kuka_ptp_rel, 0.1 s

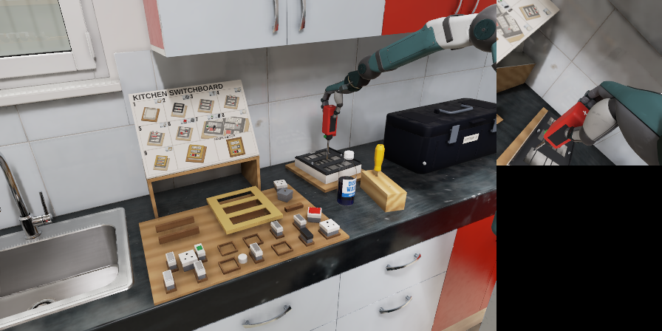R joints 85 36 79 15 2, 133 -719 303, 4 -22 -97, 5 -97 22, 37, tips 15 20 124, 21 73 125, 4 72 125. Torso joints 698. Base. Camera 871 258 652, -34 -84 -42, -92 40 -6

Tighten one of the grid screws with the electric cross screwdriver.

PTP_REL {A1 -0.29, A2 4.12, A3 -6.80, A4 2.86, A5 0.10}
GRIP(22.2)
SET_thumb({thumb_x 0.0, thumb_y -1.0, thumb_z 1.0})
SET_index({index_x -0.2, index_y 1.0, index_z 0.5})
SET_middle({middle_x 0.4, middle_y 1.0, middle_z 0.5})
